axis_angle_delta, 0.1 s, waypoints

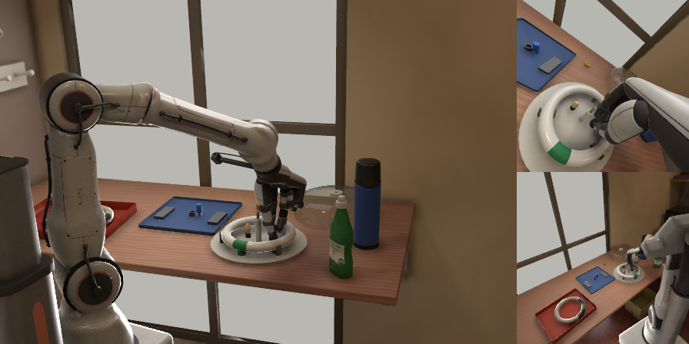R 517 -200 824, -2 1 -100, 100 5 -1, 5, tips 21 51 176, 34 80 178, 8 76 177, -14 59 80, -31 59 73. Base. Camera -749 -806 1433, 85 43 -31, 44 -90 -3

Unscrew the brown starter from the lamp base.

position: 0.0 0.0 0.2; rotation: 0.05 -0.01 1.00 23.3; gripper: 0.0; thumb: 0.2 1.6 -0.6; index: -0.3 -1.3 -0.5; middle: 0.0 -0.9 -0.4; ring: 0.0 0.1 0.0; little: 0.1 0.0 0.0
base: 0.0 -0.1 0.0
